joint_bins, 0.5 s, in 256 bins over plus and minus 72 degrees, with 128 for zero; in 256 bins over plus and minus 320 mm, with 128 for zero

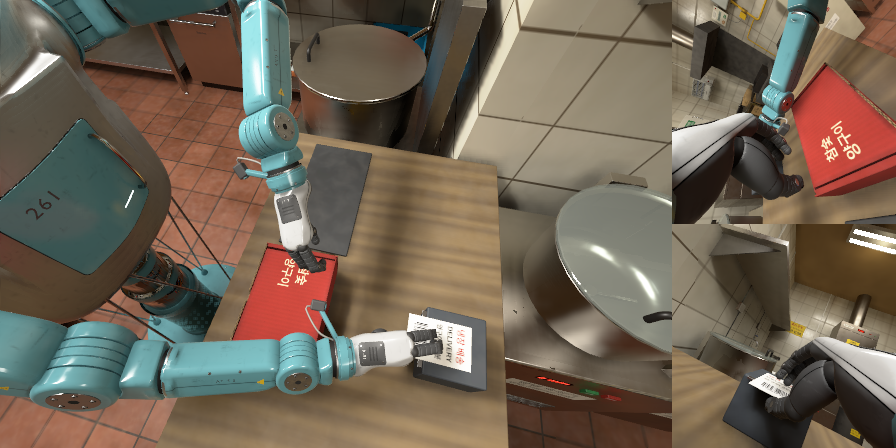R joints 46 -2 -25 41 -16 4 49, 723 -50 82, 63 42 -65, 72 0 69, 30, tips 15 25 125, 21 69 125, 4 70 126. L joints 106 29 -120 106 56 -28 24, 508 41 150, 34 7 -94, -31 95 -4, 34, tips 15 -22 124, 21 -71 125, 4 -71 125. Torso joints 364. Camera 605 -188 649, -12 50 -85, 97 23 -1

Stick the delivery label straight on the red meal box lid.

130 127 129 125 128 130 127 79 128 128 128 128 128 128 128 128 128 128 128 128 128 128 128 128 89 128 128 128 128 128 128 128 128 128 128
